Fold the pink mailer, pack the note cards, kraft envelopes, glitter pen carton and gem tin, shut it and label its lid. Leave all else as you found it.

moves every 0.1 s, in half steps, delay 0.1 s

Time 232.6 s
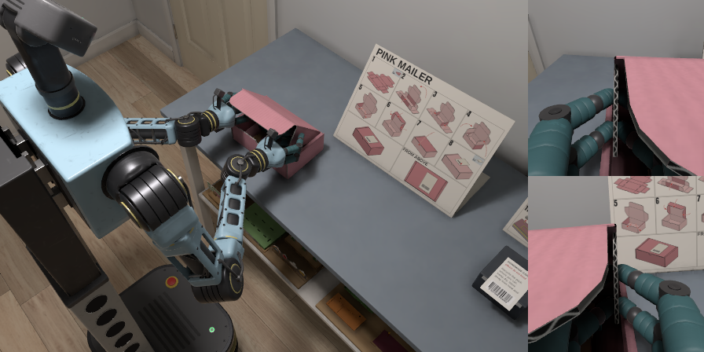C553 R514765482572523565566504425000t519494631i519506631m481506631r481494630e468749370 L479765519568523569572497430000t519505631i519493630m481493630r481505630e365750486

hold
Rt500514493i500480488m500479488r500519489
Rt500501500i500501500m500499500r500499500
Rt500498500i500502500m500502500r500498500
Rt500496500i500504500m500504500r500496500
R498498500500500500500t500490499i500510499m500509499r500490500
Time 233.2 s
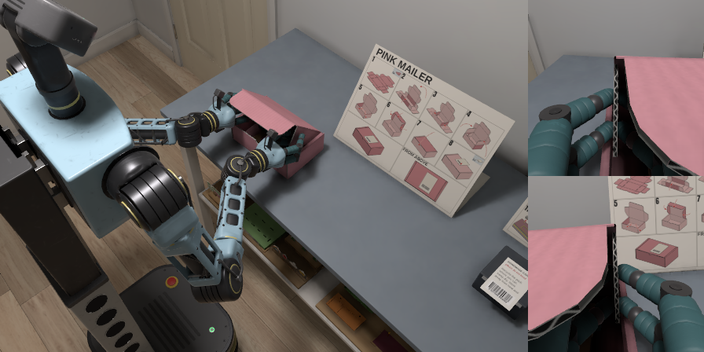C553 R515765482572522565566504425001t518491631i519508631m481509632r481492630e468749370 L479765519568523570572497431000t519505631i519493630m481493630r481506630e365750486

Rt500490500i500511500m500510499
Rt500494500i500507500m500508499
Rm500503499 Lm500536471r499468476
R492498494m500500501
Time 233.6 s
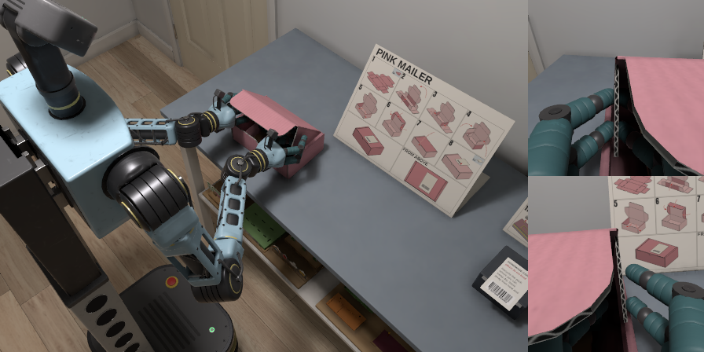C553 R514765482572523565566504425020t518482631i519518631m481519631r481483630e468749370 L479765519568523570572497430000t519506631i519493630m481493630r481506630e365750486

R480494484m500499500e474506486
R463488467e442510469
R443482449m500499500e409512455
R459482427492490504500t500490500i500510500m500509500r500490500e439496427
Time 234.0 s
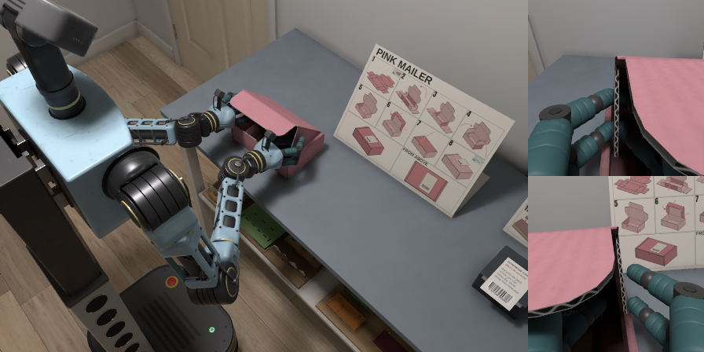C553 R512765480572523565566504425020t518482631i519518631m481519631r481482631e464750368 L479765519568523570572497430000t519506631i519493630m481493630r481506630e365750486

R507484412478474510500e532460394
R555474417466458515500e636412386
R583454435458446519500m500504500r500496500e704364403
R587430467454442523500e717332445
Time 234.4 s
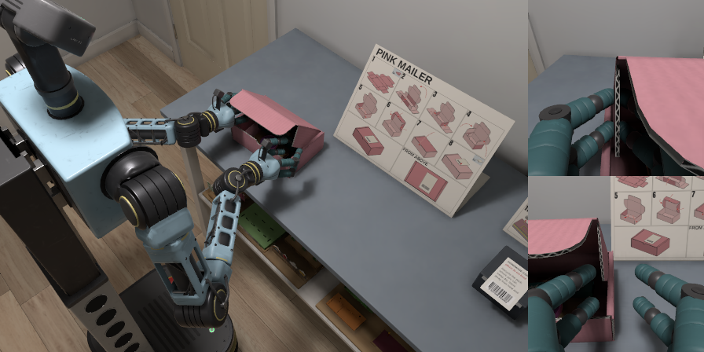C553 R510762468563532570574500433037t518473631i519526631m481526631r481474631e465746354 L479765519568523570572497431000t519505631i519493630m481493630r481506630e365750486

R580406499452442523500
R568394529452446525500
R549390557452452525500
R517406582454472529500
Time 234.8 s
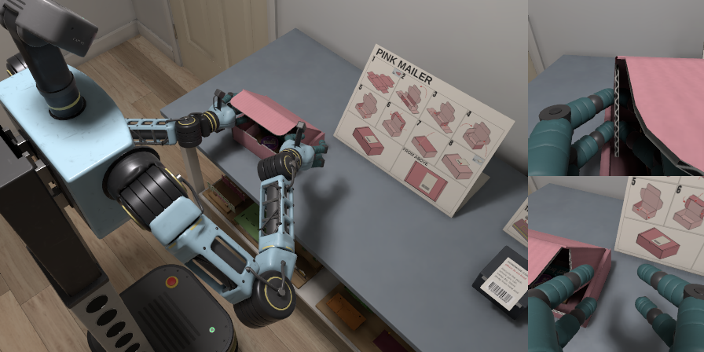C553 R523751466535557574591497460040t518472631i519528631m481528631r481472631e496722350 L479765519568523570572497431000t519505631i519493630m481493630r481506630e365750486

R478430606456500529500
R450458617456528529500
R436474625454546525500
R428492621452554523500
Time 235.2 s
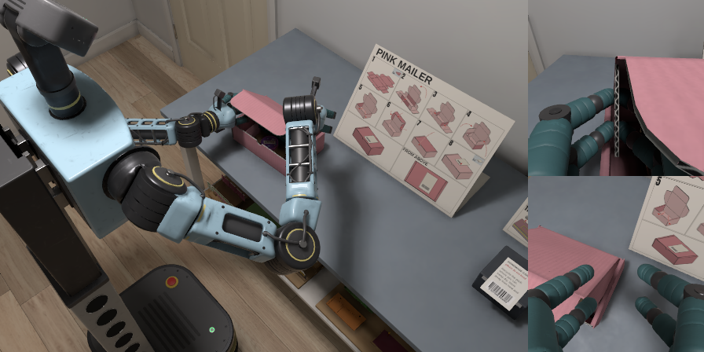C553 R523740481519579559594504465040t518472631i519528631m481528631r481472631e506718376 L479765519568523570572497431000t519505631i519493630m481493630r481506630e365750486

R424512613452558523500e453456711
R427532593458552517500
R437546567470538512500
R453552539482522506500
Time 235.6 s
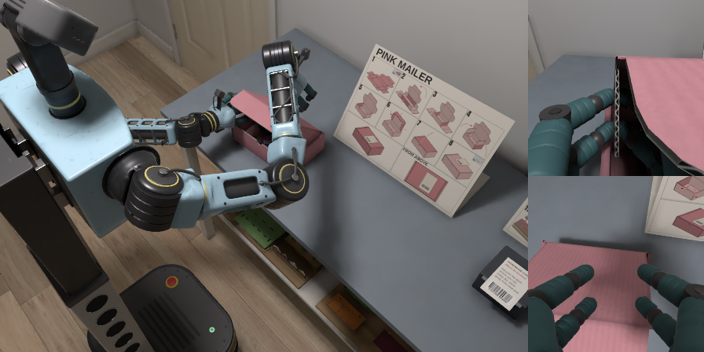C553 R512742500519594529578503438040t518472631i519528631m481528631r481472631e501712410 L479765519568523570572497430000t519506631i519493630m481493630r481506630e365750486

R472548516
R486536502
R494522498500502500500
hold
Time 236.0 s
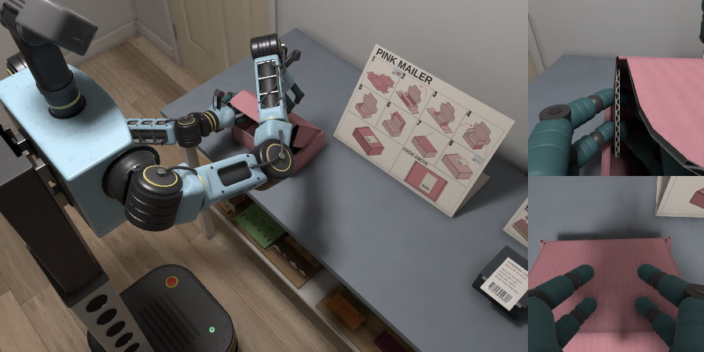C553 R506750504519596520572500431040t518472631i519528631m481528631r481472631e495712419 L479765519568523570572497431000t519506631i519493630m481493630r481506630e365750486

R498504498
hold
hold
Lt500480489i500529480m500529480r500474484
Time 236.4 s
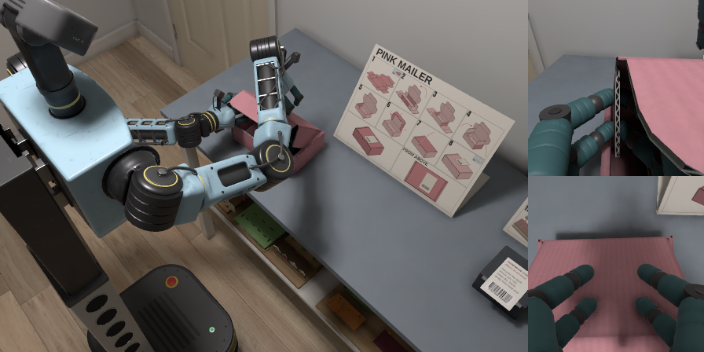C553 R506751504519596520572500431040t518472631i519528631m481528631r481472631e495713419 L479765519568523570572497431000t519506631i519493630m481493630r481506630e365750486

Lt500493497i500511495m500511495r500491496
Lt500501500i500499500m500499500r500501500
Lt500503500i500497500m500497500r500503500
Lt500505500i500495500m500496500r500505500
Lt500511500i500489500m500490500r500511500
Rm500501501 Lm500490500r500509500
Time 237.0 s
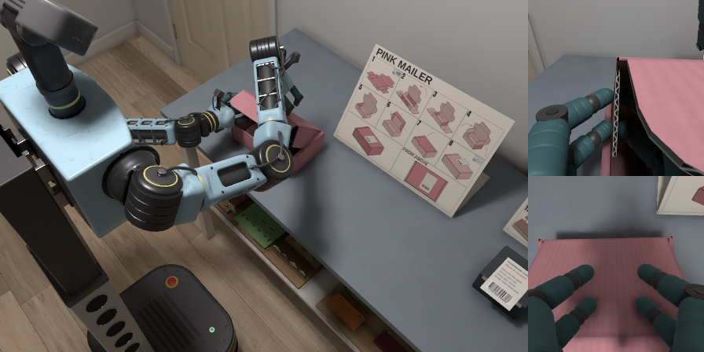C553 R506751504519596519572500431040t518472631i519528631m481528631r481472631e495713418 L479765519568523570572497430005t519510631i519489631m481488631r481510631e365750486

Lt500506500i500495500m500493500
Lm500498500
Lm500501500
L496498496
L488496488e490504482
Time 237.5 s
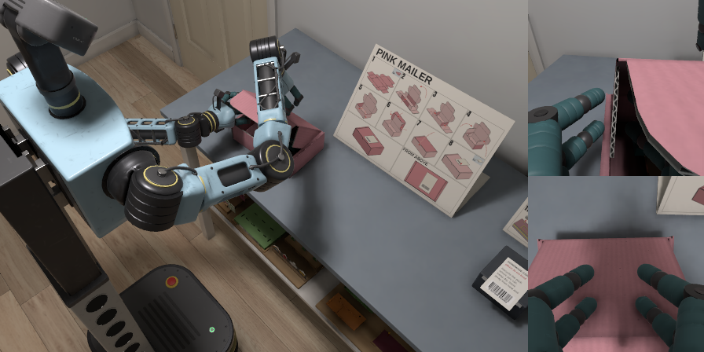C553 R506751504519596520572500431040t518472631i519528631m481528631r481472631e495713418 L479765519568522569572497430020t519518631i519482631m481481631r481517631e365750486

L476492474e477508462
Rm500501500 L457484453e457510433
L439478445500504502500t500495500i500504500m500505500r500496500e437504439
L430482473494522514500e414484505
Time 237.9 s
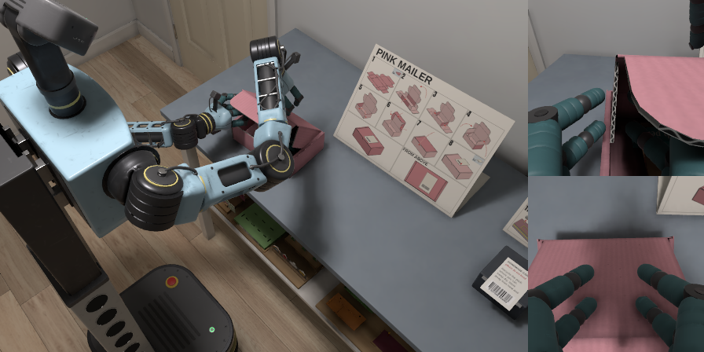C553 R506751504519596520572500431040t518472631i519528631m481528631r481472631e495713418 L476764516568523569572497430020t519518631i519482631m481482631r481518631e361751481

L432488515490546526500t500495500i500504500m500505500e398452594
L435490545485564536500t500495500i500504500m500505500r500496500e397408668
L441484553481574542500i500504500m500504500
L449466543477572542500i500504500m500503500r500496500
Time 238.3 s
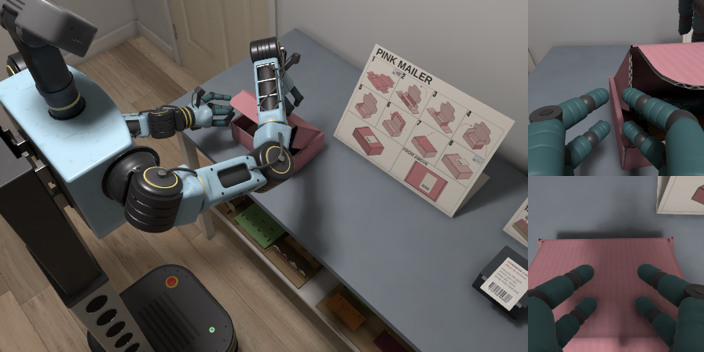C553 R506751504519596520572500431040t518472631i519528631m481528631r481472631e495713418 L465763515577534554557500418010t519512631i519486631m481487631r481514631e346746489

L462446525471564540500t500497499i500503499m500504499r500497499
L480432502453538531500t500492497i500511496m500512495r500489496
L498428480434510523500t500498499i500502499m500503499r500498499
L515434460420490519500t500502501i500499501m500498501r500501501
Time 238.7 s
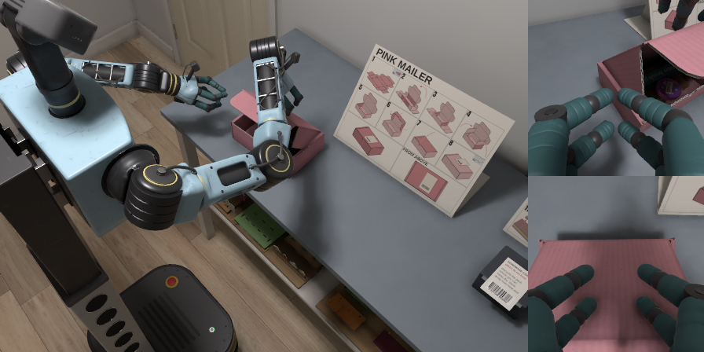C553 R506751505519596520572500431040t518472631i519528631m481529631r481472631e495713418 L459757519581557518525495403000t519507630i519492630m481493630r481509630e339721517

L527442446414482517500m500496502r500502502
L535448441414480515500
L537454437414480515500i500499501
L537458437414478515500e564530501
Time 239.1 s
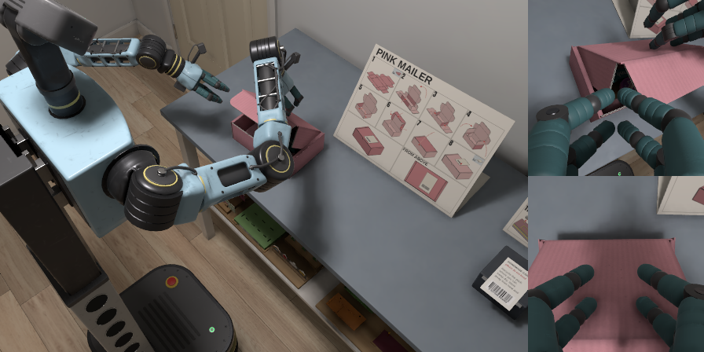C553 R506751504519596520572500431040t518472631i519528631m481529631r481472631e495713418 L462748512574567495534455417002t519509631i519491630m481491631r481509631e346719522

Rm500500499 L539460435418480515500e562530497
L541466435442486511500e562528495
L545472433468492505500e566528493
Rm500499500 L549484435
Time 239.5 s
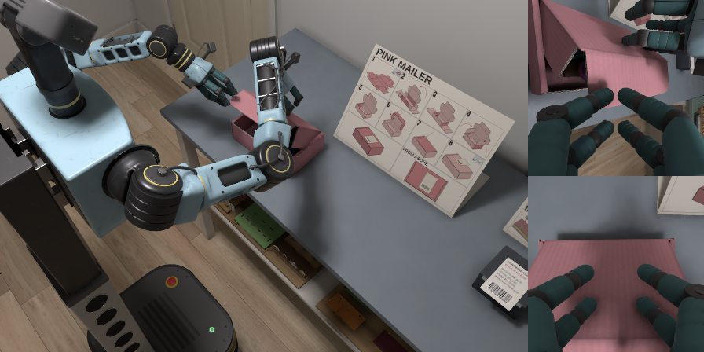C553 R506751505519596520572500431040t518472631i519528631m481529631r481472631e495713418 L469742501571565473547428449003t519509631i519490631m481491631r481509631e355724522

L553492435
L555502439
L553506443
L537506459
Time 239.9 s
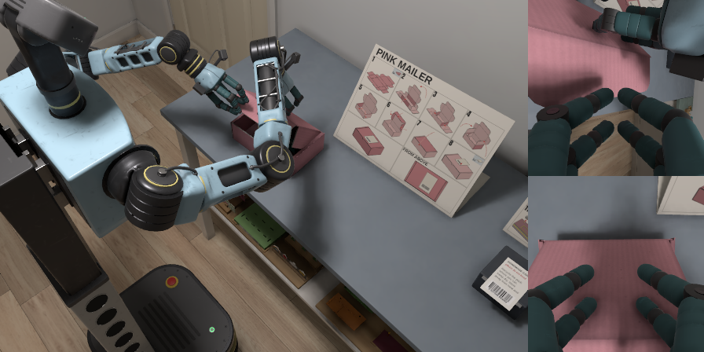C553 R506751504519596520572500431040t518472631i519528631m481528631r481472631e495713418 L477740491570565470548426453003t519509631i519490631m481491631r481509631e367729520

hold
L506500490
Rm500500501
hold
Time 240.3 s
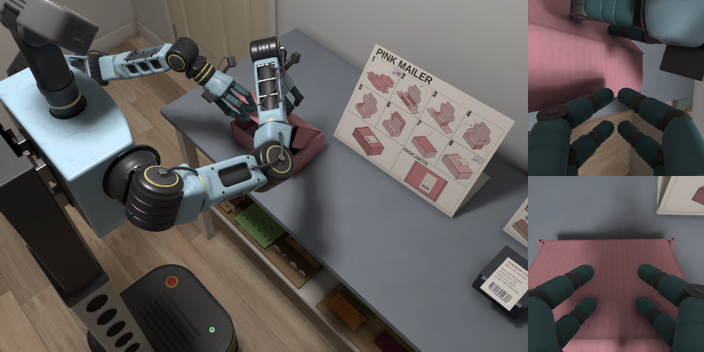C553 R506751504519596520572500431040t518472631i519528631m481528631r481472631e495713418 L482741486570565470548426453003t519509631i519490631m481491631r481509631e372731518

hold
hold
hold
L500500496
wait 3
R498502496 L498528496
R496502496 L496554494
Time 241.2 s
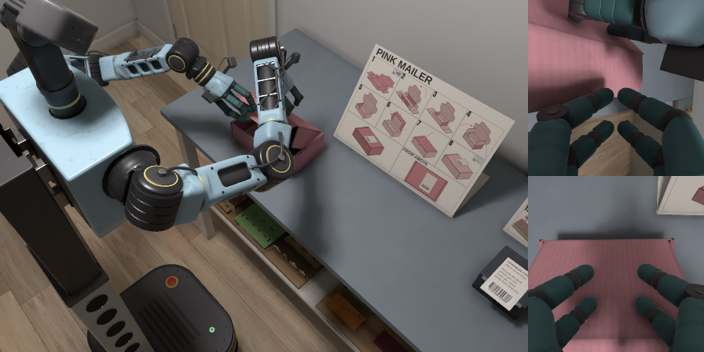C553 R506751504519596520572500431040t518472631i519528631m481528631r481472631e495713418 L482741486571564470548426453003t519509631i519490631m481491631r481509631e373731517

R496504494 L496564496
R496504494502500500500 L500558500
R494504494m500499499 L504552504
R494506492 L506548506
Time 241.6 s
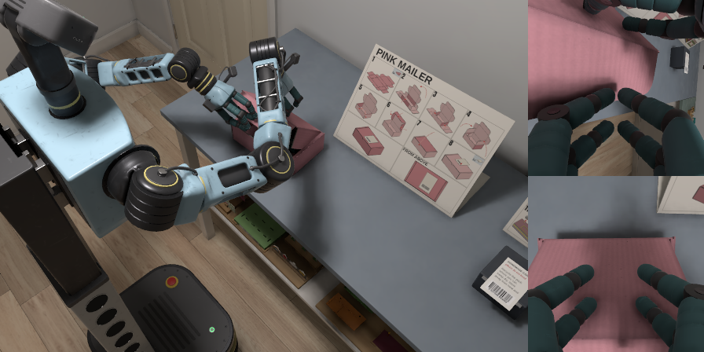C553 R506751504519596520572500431040t518472631i519528631m481528632r481472631e495714418 L482751486571564470548426453001t519509631i519492630m481491631r481509631e370734515

R494508492502500498500 L510544508
R492508492 L512540510i500497501
R492510490 L512536512i500496502e506500498
R490512490 L512534512
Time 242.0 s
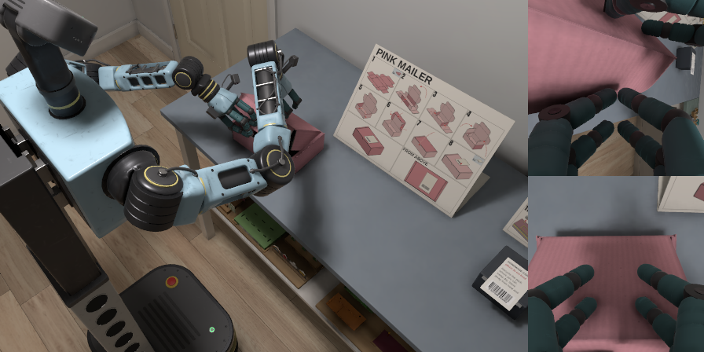C553 R505753503520596521572500431040t518472631i519528631m481528631r481472631e495715416 L483758487571564470548426453000t519509631i519493630m481491631r481509631e370735514

R490514488502500498500m500500501 L510532510i500495502
R488518486 L506532506i500495502
R486520486502500498500r500499501 L502532504i500495502
R486524484502500498500m500501500 L500530500
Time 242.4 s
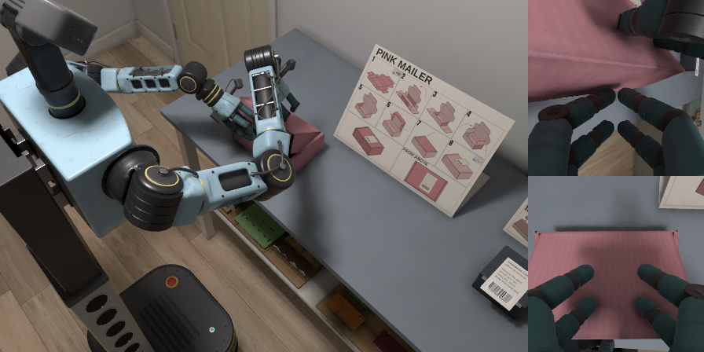C553 R503755502521595522572500431040t518472631i519528631m481528631r481472631e495717415 L485763489570564470548426453002t519509631i519491631m481491631r481509631e370735513

R486526484502500498500 L496532496i500495501
R486526486502500498500 L492530494i500496501
R488528486502500498500 L490528492
R488526488504500498500 L490526492
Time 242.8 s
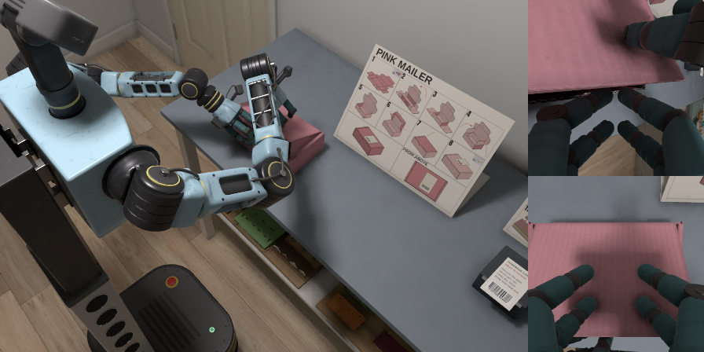C553 R502758500522595523572500431040t518472631i519528631m481528631r481472631e495720412 L484768488570564470548426453004t519509631i519489632m481491631r481509631e369737512

R490520490502500498500 L492518492
Li500499500
Li500501500
R498502498m500499500
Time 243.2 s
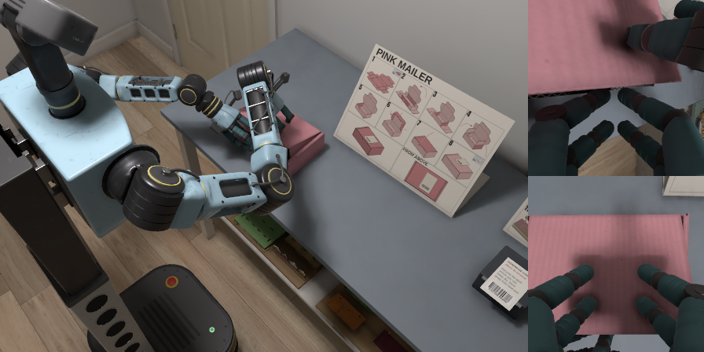C553 R500762498523594524572500431040t518472631i519528631m481528631r481472631e495722410 L483772487571564470548426453006t519509631i519487632m481491631r481509631e368737511

Li500502499
Li500503499
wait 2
R498502498 L472484496
R498506496 L444466495
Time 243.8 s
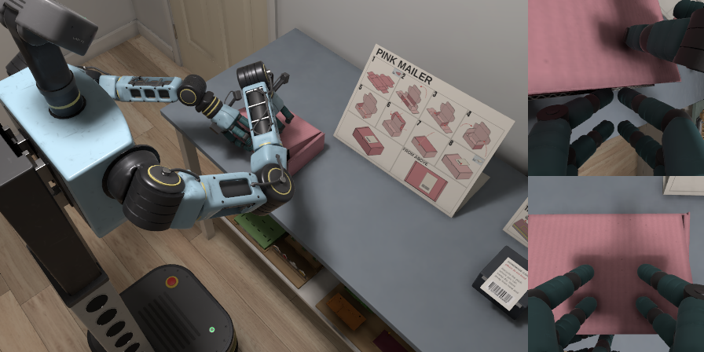C553 R500762498523594524572500431040t518472631i519528631m481528631r481472631e495722410 L483772487571564470548426453003t519509631i519490631m481491631r481509631e368738511

R496514494502500498500 L428452509
R492524492r500500499 L426444525
R492530492504500496500e500510488 L427442537e433448539
R492534492504500496500 L431440543
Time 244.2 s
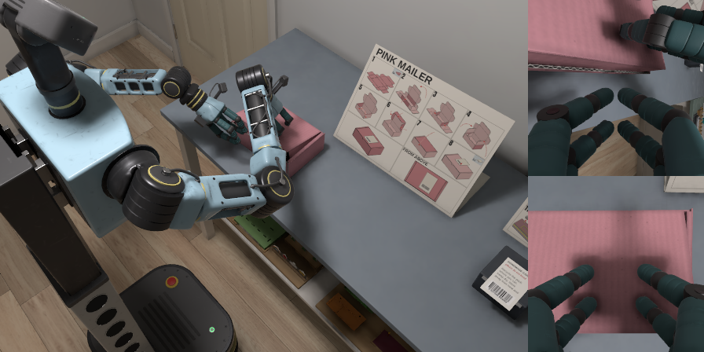C553 R499764498524594525572500431040t518472631i519528631m481528631r481472631e495723409 L472764489571564471548426453003t519509631i519490631m481491631r481509631e359734513

R494534492504500496500 L431438547
R494532494 L435442545
R496528494502500498500r500500501 L451456531
R498524496
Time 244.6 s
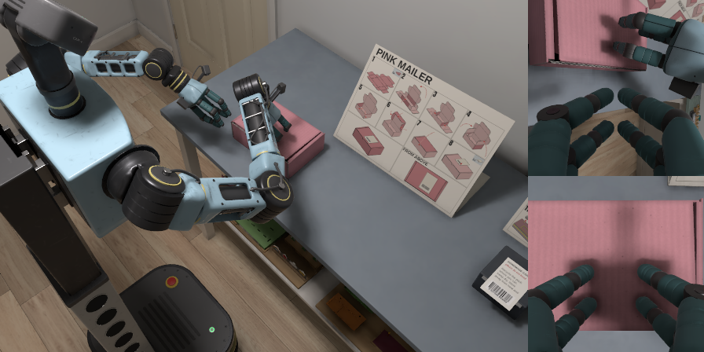C553 R499770497526593527572500431040t518472631i519528631m481528631r481472630e494725407 L461755497571564471548426453003t519509631i519490631m481491631r481509631e347724519

R500518496
R500514496
hold
hold
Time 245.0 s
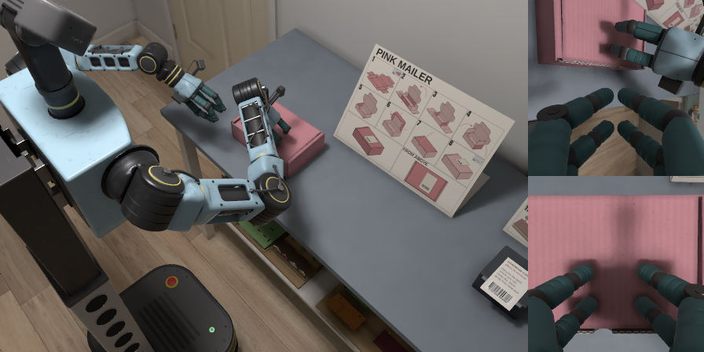C553 R498772497526593527572500431040t518472631i519528631m481528631r481472631e494726406 L459753498571564470548426453003t519509631i519490631m481491631r481509631e344720520

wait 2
R500496496 L501502534510502518500
R500482496 L503504568521504536500
R502458498 L504504596529506550500
R506438494500500498500t500505500i500495500m500495500r500505500 L504502604533506557500t500506500i500495500m500494500r500506500
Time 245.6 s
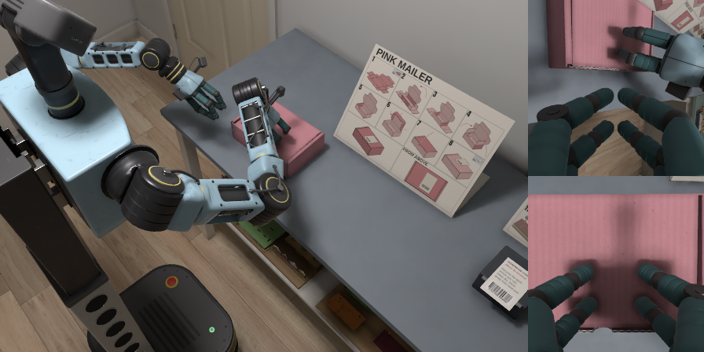C553 R498771497526593527572500431040t518472631i519528631m481528631r481472631e494726406 L459754503565571473553432450003t519509631i519490631m481491631r481509631e347720522

R523438466498492488500e530476478 L502502606535506559500t500511500i500490500m500489500r500511500
R543448435494484476500t500505500i500495500m500495500r500506500 L502502606535506559500
R561460411493478466500i500496499m500496499r500505499 L502502604537506559500m500494500
R570464401491474464500t500511497i500484495m500483495r500517494 L504502604537506559500
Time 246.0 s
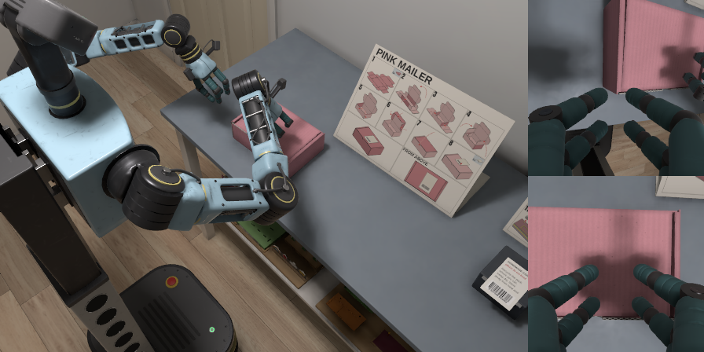C553 R501762493530591527574495433031t518477631i519524631m481523631r481476631e498723403 L459755521539591485568461438019t519518631i519483631m481482631r481517631e363718527

R572468397489474462500t500504499i500494499m500494499r500507498 L502502606531504551500r500501500
R572468397489472462500t500510497i500485495m500485495r500515495e540464399 L500502602525504540500
R572468397489474460500t500495502i500507503m500507503r500492503e534458393 L499502574518502526500
R572468397489474462500r500491503
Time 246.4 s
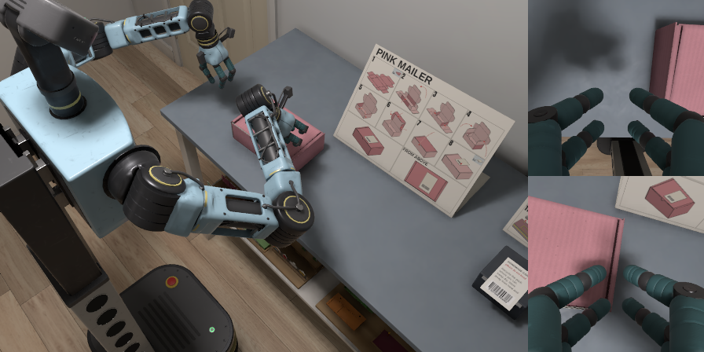C553 R513757477544585528580476445013t518484629i519513628m481513629r481488628e505719387 L460756539511599501572493431024t519520631i519480631m481480631r481520631e378713529

R572468395489478466500i500510503m500510503
R568470401490482474500
R549476429
R527486460496494492500
